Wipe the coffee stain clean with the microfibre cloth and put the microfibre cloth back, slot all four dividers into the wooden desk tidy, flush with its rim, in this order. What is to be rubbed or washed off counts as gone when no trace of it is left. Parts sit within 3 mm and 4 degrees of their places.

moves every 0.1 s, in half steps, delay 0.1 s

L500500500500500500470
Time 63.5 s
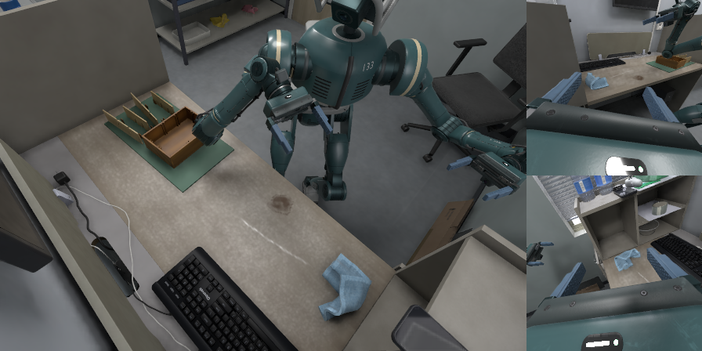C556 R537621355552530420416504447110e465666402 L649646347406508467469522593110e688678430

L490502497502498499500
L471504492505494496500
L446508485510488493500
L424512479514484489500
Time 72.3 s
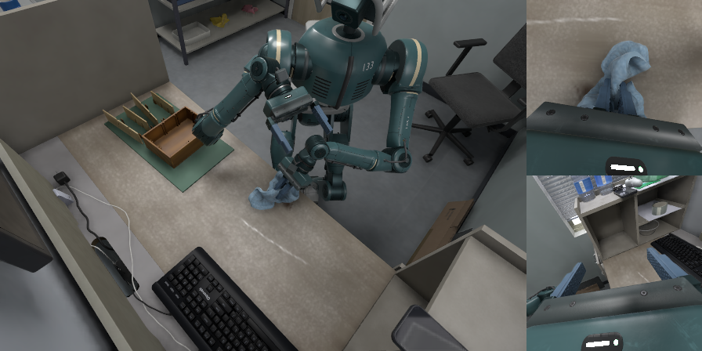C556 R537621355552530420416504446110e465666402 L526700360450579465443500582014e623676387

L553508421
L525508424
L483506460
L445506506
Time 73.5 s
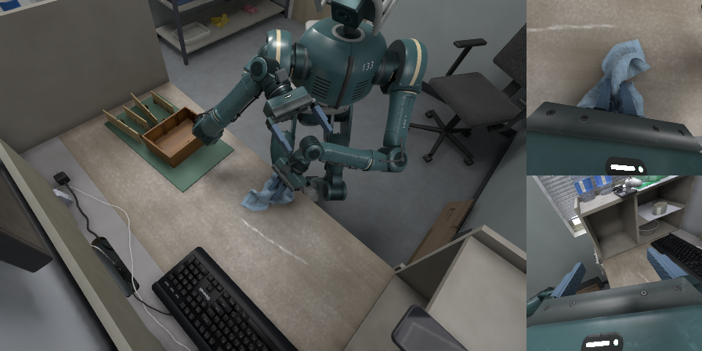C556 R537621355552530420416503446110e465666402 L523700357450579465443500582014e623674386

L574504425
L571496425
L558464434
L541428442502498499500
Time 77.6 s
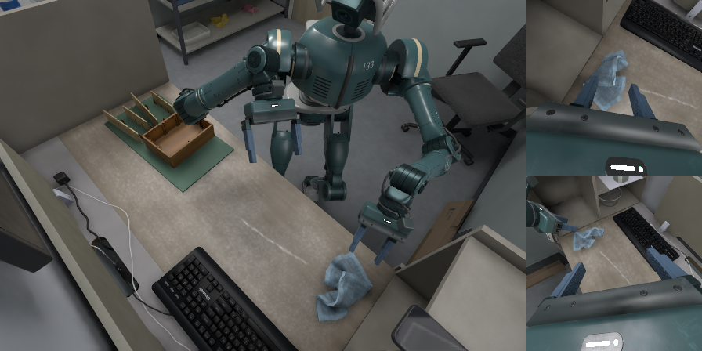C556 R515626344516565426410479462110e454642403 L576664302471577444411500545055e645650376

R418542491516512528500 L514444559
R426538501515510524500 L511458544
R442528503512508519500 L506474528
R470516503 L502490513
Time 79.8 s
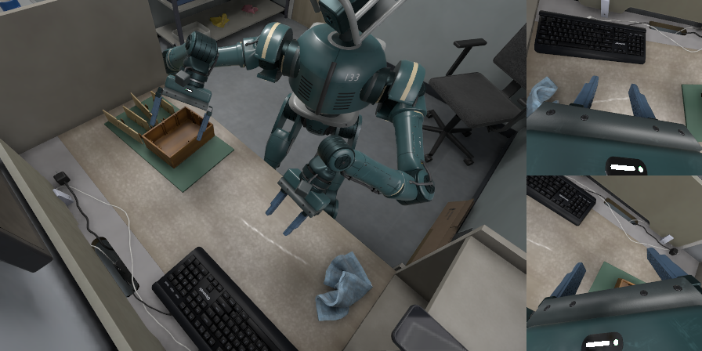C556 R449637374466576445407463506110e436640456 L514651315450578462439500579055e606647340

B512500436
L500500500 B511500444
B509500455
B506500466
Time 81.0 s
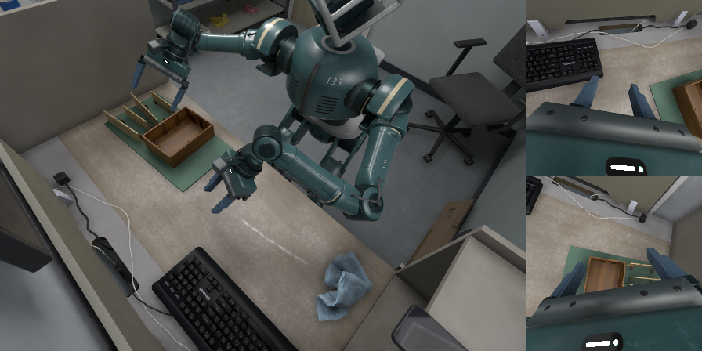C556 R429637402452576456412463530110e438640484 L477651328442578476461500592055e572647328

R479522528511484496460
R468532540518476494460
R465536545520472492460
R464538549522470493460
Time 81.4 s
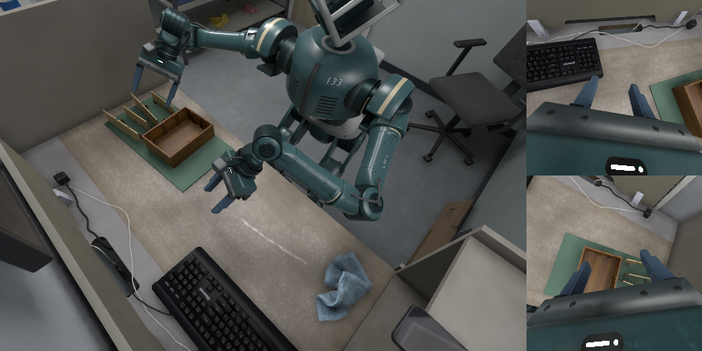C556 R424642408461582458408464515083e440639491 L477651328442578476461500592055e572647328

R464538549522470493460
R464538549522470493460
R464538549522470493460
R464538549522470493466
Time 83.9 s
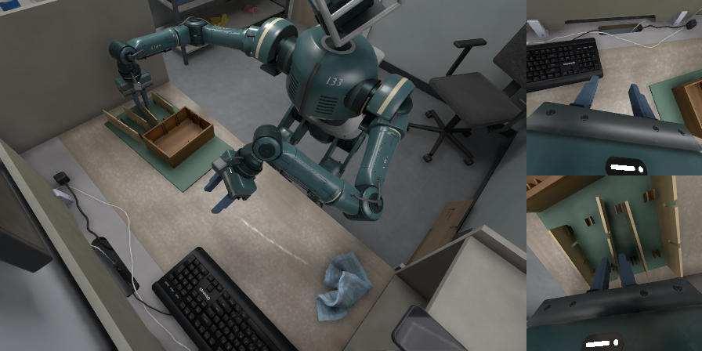C556 R397687447500600500428501431018e445642504 L477651328442578476461500592055e572647328

R500530500
R500516500
hold
hold
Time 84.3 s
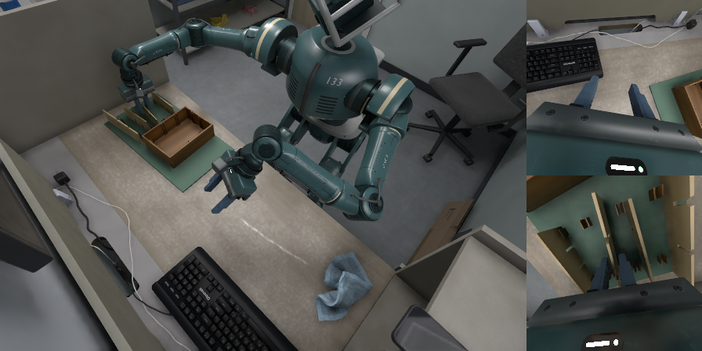C556 R397693447501600500428501431018e445643504 L477651328442578476461500592055e572647328

R500500500500500500482
hold
hold
hold
R500496500
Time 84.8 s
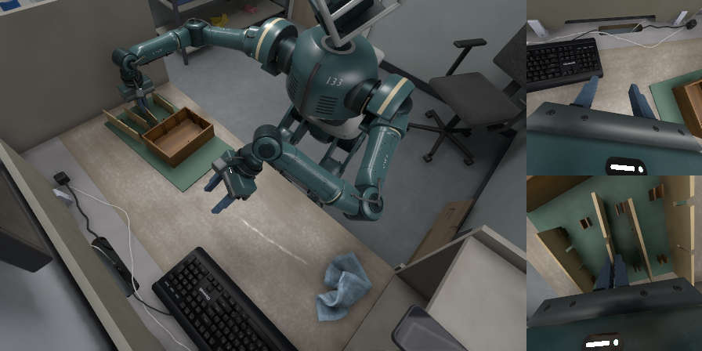C556 R397693447501600500428501431004e445643504 L477651328442578476461500592055e572647328

R500478500
R500456500
R500428500
R500408498500498500500
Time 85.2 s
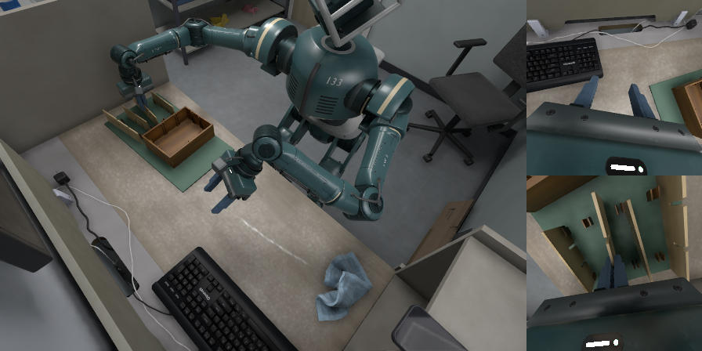C556 R397688447501600500428501431003e445642504 L477651328442578476461500592055e572647328

R508410494500490500500
R514428491500482500500
R520456486500472500500
R525480481500466500500
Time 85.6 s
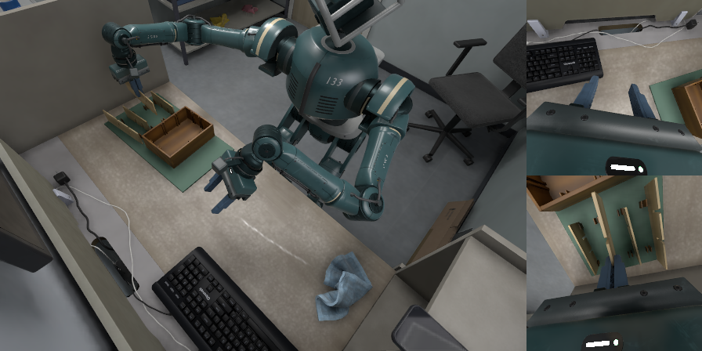C556 R398671446501600500433501426003e443639501 L477651328442578476461500592055e572647328

R527496480500462500500
R527502480500460500500
R527504482500460500500
R525502481500462500500
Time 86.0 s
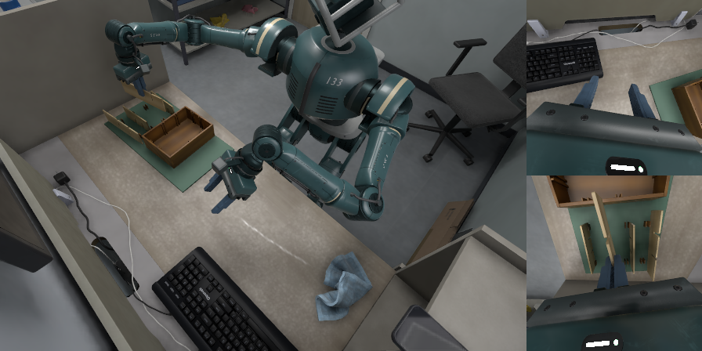C556 R404668442500600501455501411003e443639501 L477651328442578476461500592055e572647328

R525502481500462500500
R525502481500460498500
R525502483500460498500
R525500483500462500500
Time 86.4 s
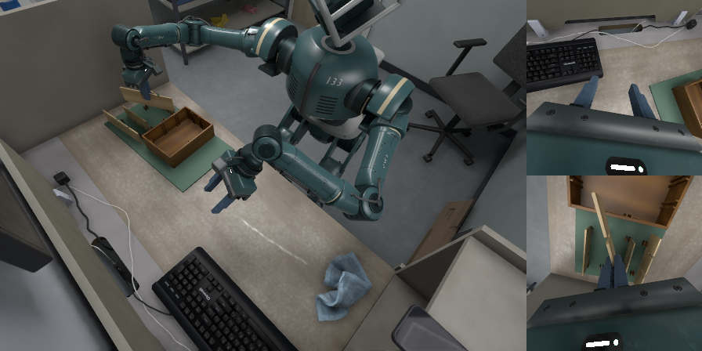C556 R410669438501600501486501401003e442640499 L477651328442578476461500592055e572647328

R525502483500462500500
R525502481500462500500e499494498
R525502481500462500500e498486500
R525500483500462500500e499494498
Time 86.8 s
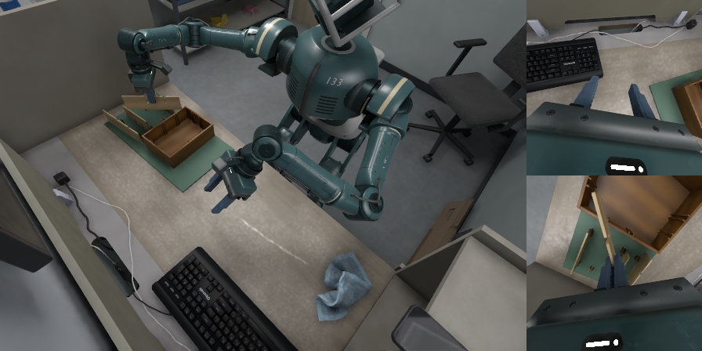C556 R414669435501600501511501401003e442640499 L477651328442578476461500592055e572647328

R525500483500460500500e497502493
R525502483500460500500
R525502481500462500500
R525502481500462500500
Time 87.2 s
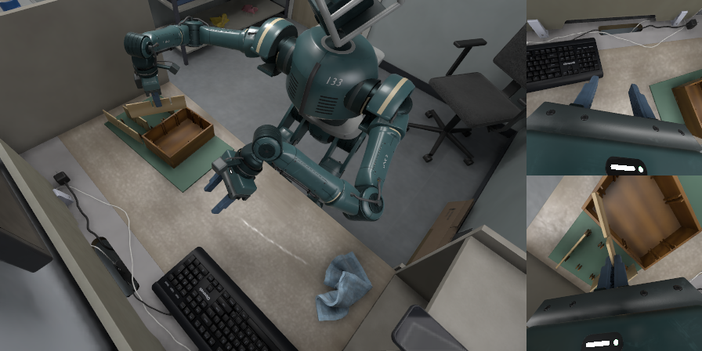C556 R419670431500600501539501408003e442639498 L477651328442578476461500592055e572647328

R525500479500460500500
R527500482498462500500e497494493
R527502480498462500500e497490495
R527506482500462500500
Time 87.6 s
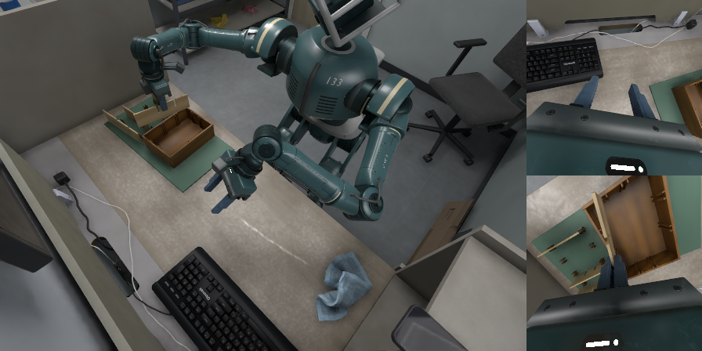C556 R425670427500600501563500422003e441640496 L477651328442578476461500592055e572647328

R522516485500470500500
R515524489500480500500
R508518494500490500500
R502508499500496500500
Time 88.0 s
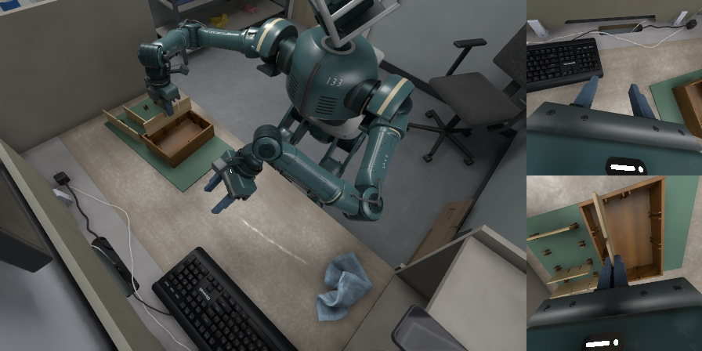C556 R430673424500600501578500438003e441640495 L477651328442578476461500592055e572647328

R500500500
hold
hold
hold
R500506500
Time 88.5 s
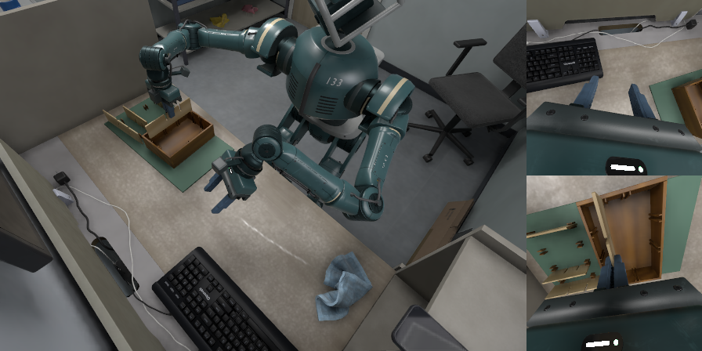C556 R430674424500600501580500439003e441640495 L477651328442578476461500592055e572647328

R500514498502500500500
R500518498
R500520500
R500524502
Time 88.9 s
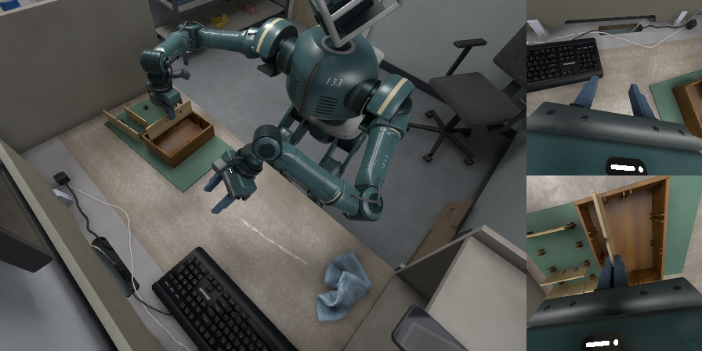C556 R430676423500600501580501439003e441641494 L477651328442578476461500592055e572647328

R500530502
R498538500
R500546502
R500548502
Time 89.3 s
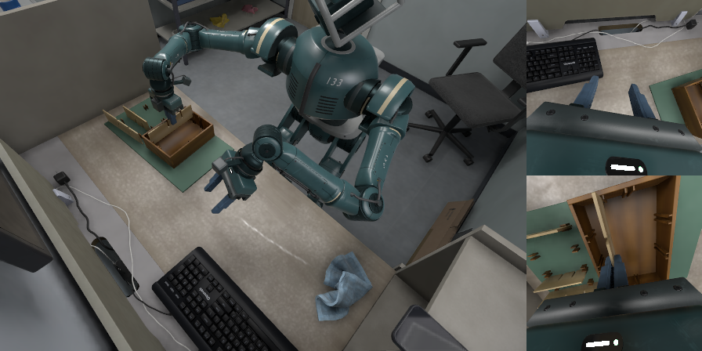C556 R430683423500600501580501439003e441642496 L477651328442578476461500592055e572647328

R500548502
R498542500
R498534501
R498526501
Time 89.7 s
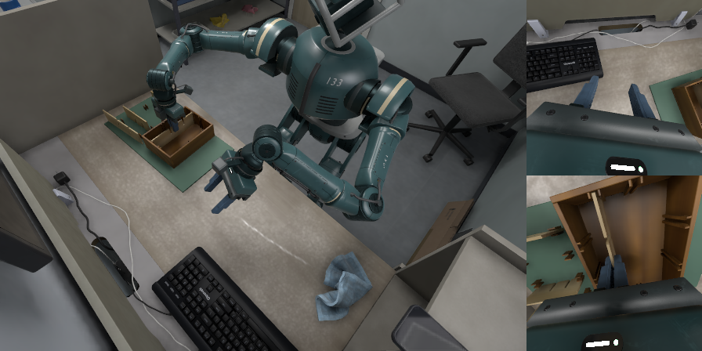C556 R430691424501600501580500440003e442644497 L477651328442578476461500592055e572647328

R498534501
hold
hold
hold
hold
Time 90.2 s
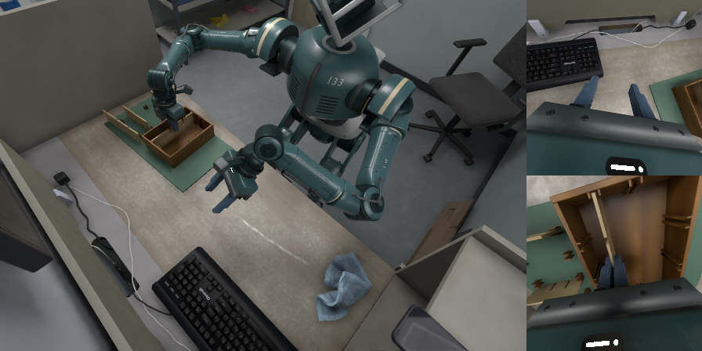C556 R430691424501600501580500439003e442644497 L478651328442577476461500592055e572647328

R500520502
R500506502500500500515
R500504502
R498500500500500502500
hold
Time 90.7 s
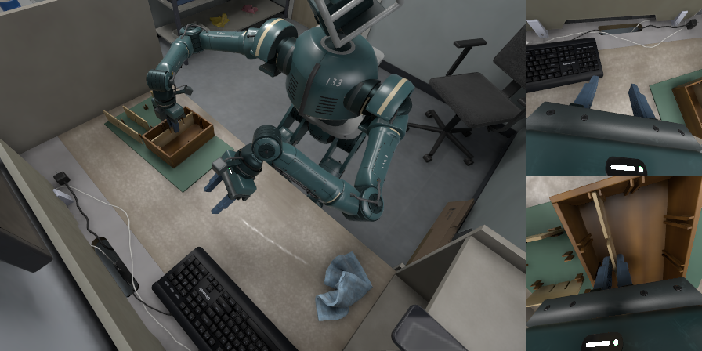C556 R430692424501600502580500439018e442644497 L477651328442578476461500592055e572647328

R500494498
R500480498
R500460500500502500500
R494440501500506500500
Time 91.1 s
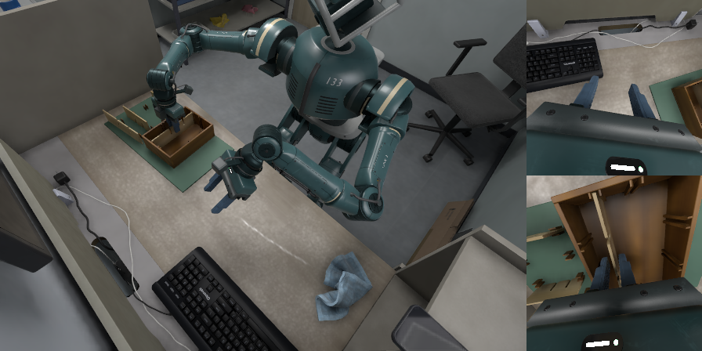C556 R430689424500600501579501439018e442643497 L477651328442578476461500592055e572647328

R485432501500512500500
R471448499500524500500
R461474501500534500500
R456494502500538500500
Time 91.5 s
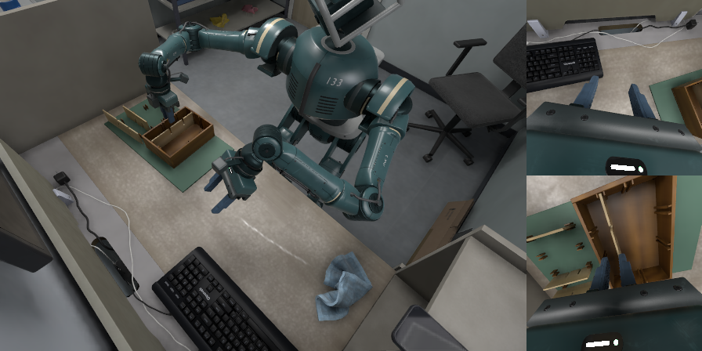C556 R427678424500600501573501432018e441641495 L477651328442578476461500592055e572647328

R456500502500538500500
R458502502500538500500
R458502502500538500500
R458502502500538500500
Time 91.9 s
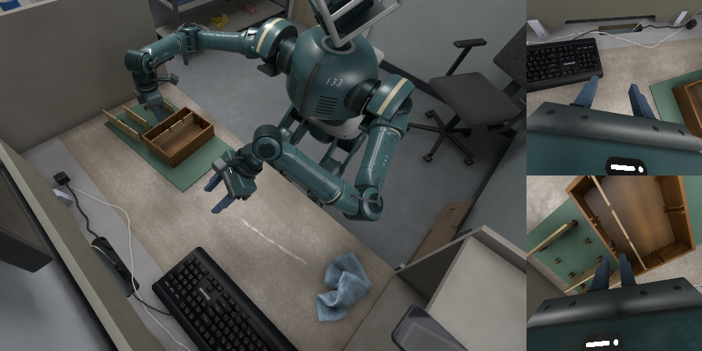C556 R418677424501600502552501414018e440641492 L477651328442578476461500592055e572647328

R458502502500538500500
R459502501500538502500
R459502501500538502500
R458502502500540500500
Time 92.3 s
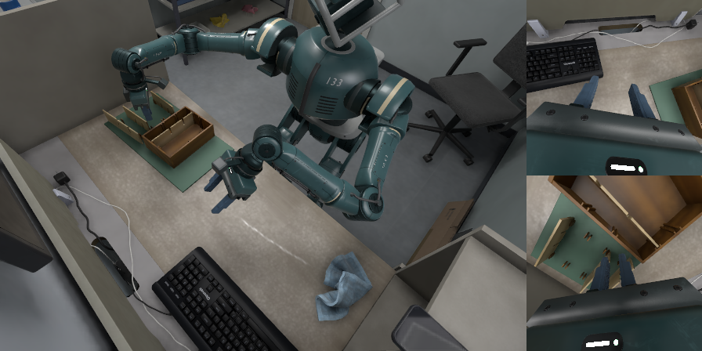C556 R409678424501600502526501403018e440642489 L477651328442578476461500592055e572647328

R460502503500538500500
R460502503500538502500
R461502501500538502500
R459502501500538500500
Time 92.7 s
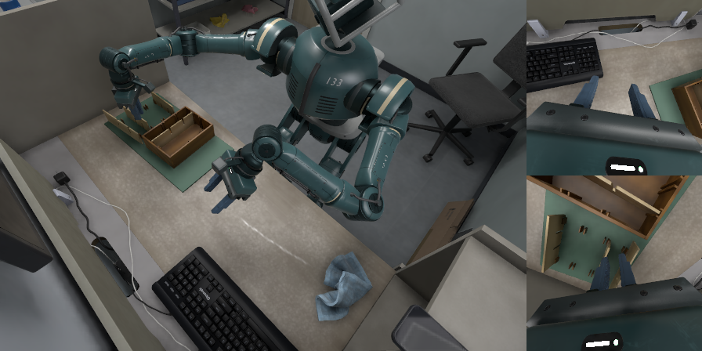C556 R400678425501600501498501400018e439642486 L477651328442578476461500592055e572647328

R458502502500538500500
R458502502500538500500
R458502502500538500500
R457502500500538500500
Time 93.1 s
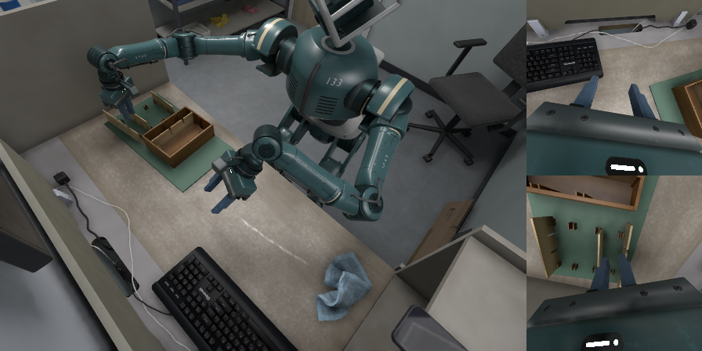C556 R390678425501600501467501406018e438641479 L477651328442578476461500592055e572647328

R457504500500536502500
R467514502500528502500
R477520503500520502500
R487516501
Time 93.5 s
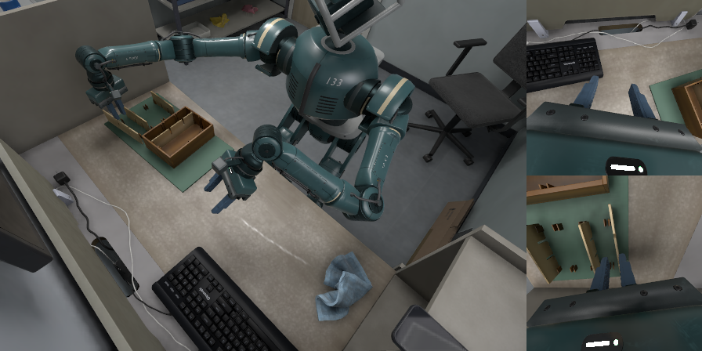C556 R383680425501600501447501415018e437640474 L477651328442578476461500592055e572647328

hold
R500502500500500500500
hold
R500502500
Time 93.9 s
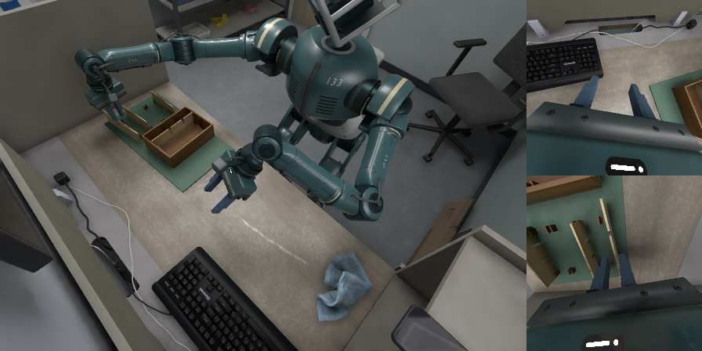C556 R381682425501600501443501418018e437641473 L477651328442578476461500592055e572647328

R500512500
R498526500
R498538501
R498542500501500502500
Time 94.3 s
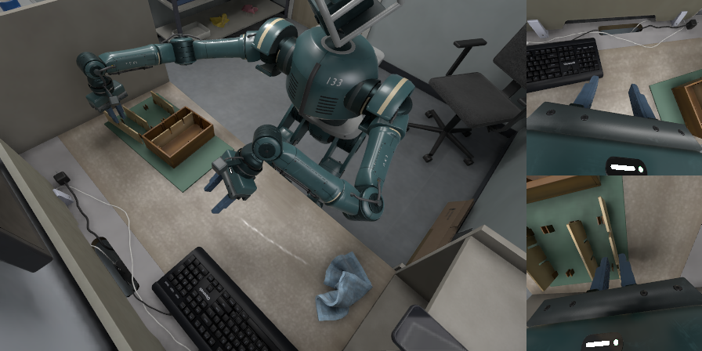C556 R381685425501600501443501418018e437642473 L477651328442578476461500592055e572647328

R500538500
R500528500
R500514500
R500504500
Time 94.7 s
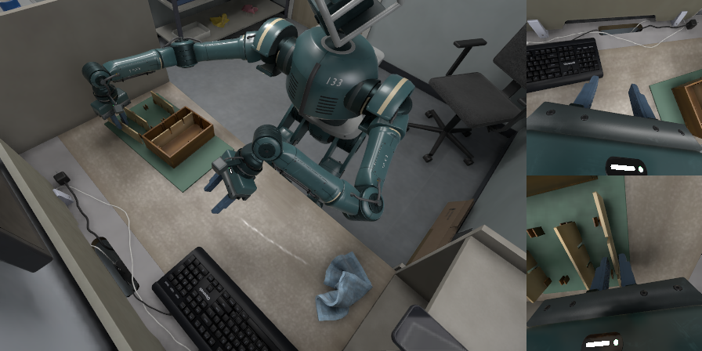C556 R381692425500600501443501418018e438645474 L477651328442578476461500592055e572647328

hold
R500500500500500500482
hold
hold
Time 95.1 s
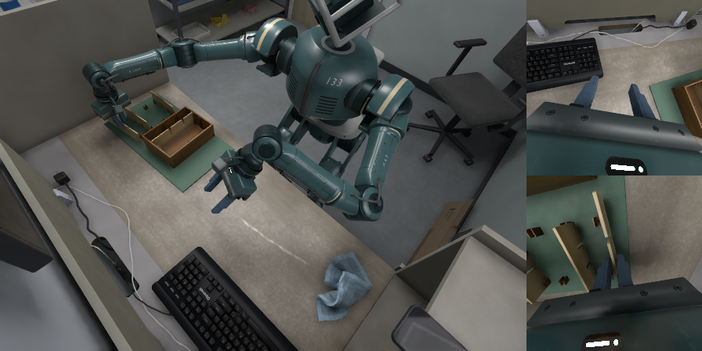C556 R381693425500600501443501418007e438645474 L477651328442578476461500592055e572647328

hold
R500496500
R500480500
R500458500
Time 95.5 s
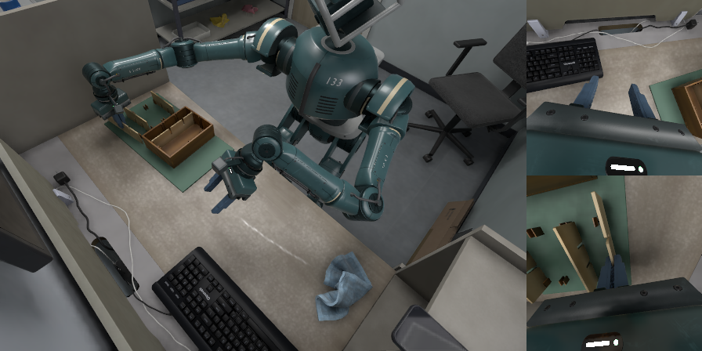C556 R381692425500600501443501418003e438645474 L477651328442578476461500592055e572647328

R500430500
R502410499500498500500
R511408496500492498500
R522422495500484498500
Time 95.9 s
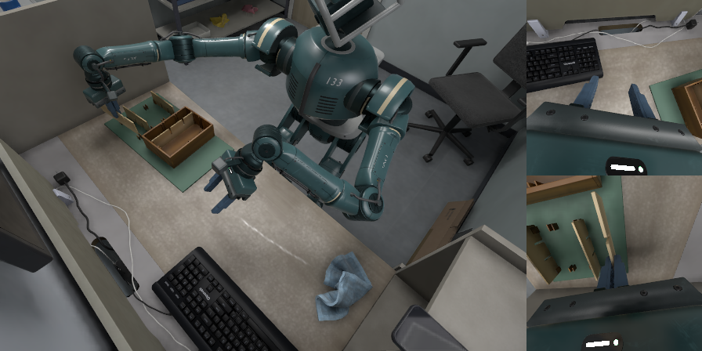C556 R381677425500600501444501417003e437640473 L477651328442578476461500592055e572647328

R536454494500474500500
R547482495500466500500
R551498494500462500500e502504535
R551502492500462498500e504496536
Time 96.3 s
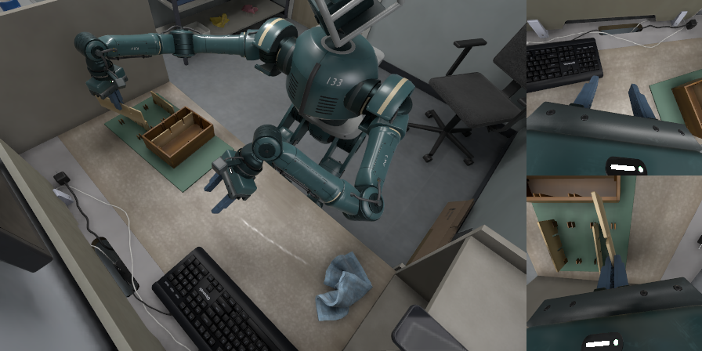C556 R389668424500600501462501407003e437637476 L477651328442578476461500592055e572647328

R551502494500462498500
R549502493500462498500
R547502493500462500500
R547502493500462500500
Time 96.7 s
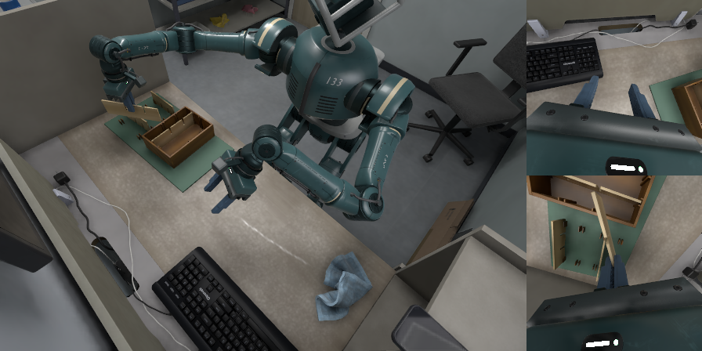C556 R400669423500600501489501401003e438637482 L477651328442578476461500592055e572647328

R547502493500462498500
R547502493500462498500
R547502493500462500500
R547500493500462500500
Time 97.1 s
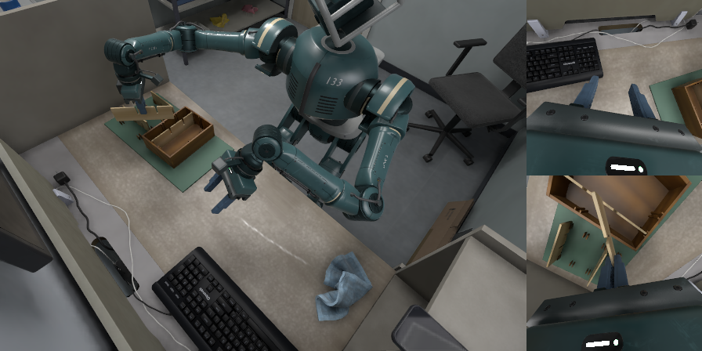C556 R410669421500600501517501402003e438637486 L477651328442578476461500592055e572647328

R547502493500462498500
R549502493500462498500
R549502493500462500500
R549500493500462500500
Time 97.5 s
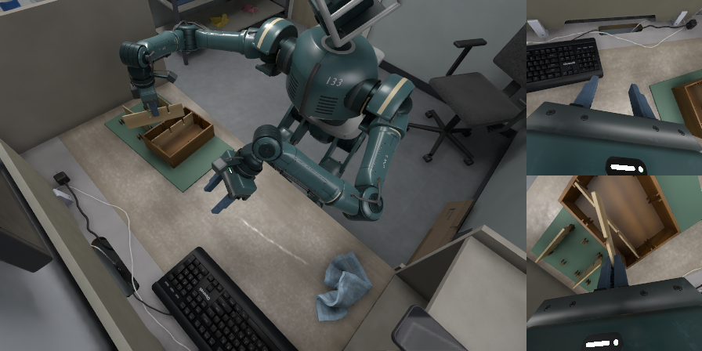C556 R420669420500600501544501410003e439638488 L477651328442578476461500592055e572647328

R549502493500462500500
R549502493500462498500e501490506
R551502492500462498500e500486502
R549504491500464500500
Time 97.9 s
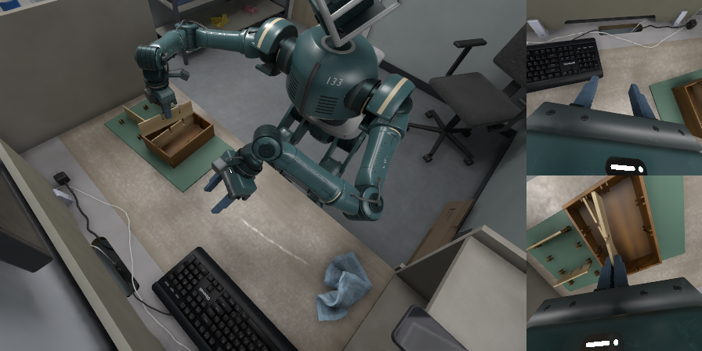C556 R431670418500600501567501426003e439637489 L477651328442578476461500592055e572647328

R538516495500472500500
R525524498500482500500
R513518499
R504508499
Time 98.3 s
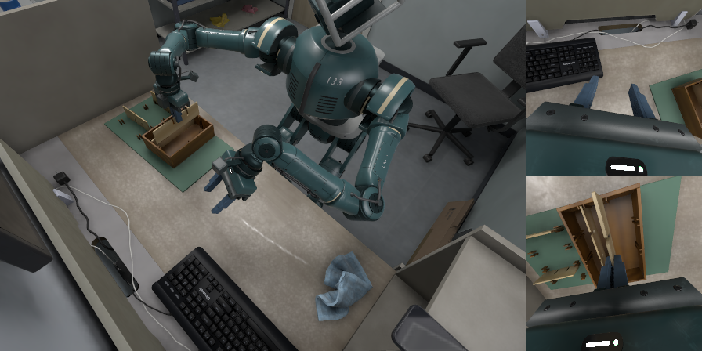C556 R438673417499600501580501440003e439637489 L477651328442578476461500592055e572646328

hold
hold
R498506500
R498514500498500500500
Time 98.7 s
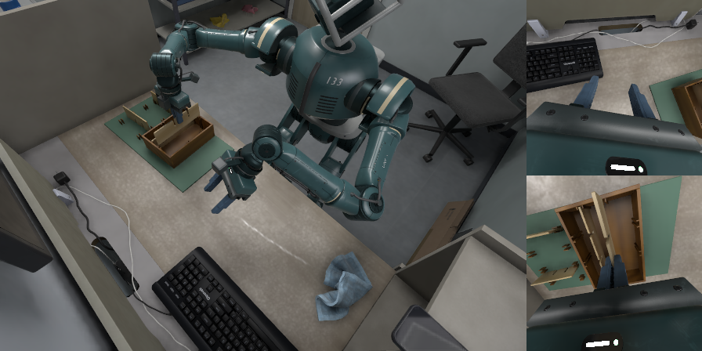C556 R438674417500600501580501439003e439638489 L477651328442578476461500592055e572646328

R498518500
R500520500
R500524500
R500528500
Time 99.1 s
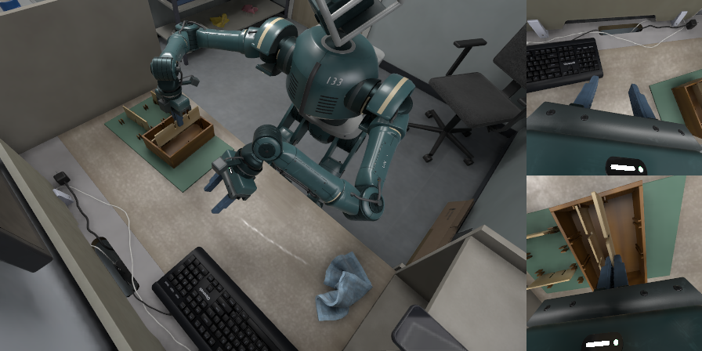C556 R438678417500600500580500439003e439639490 L477651328442578476461500592055e572646328

R500538502
R500546502
R500548502
R498548501
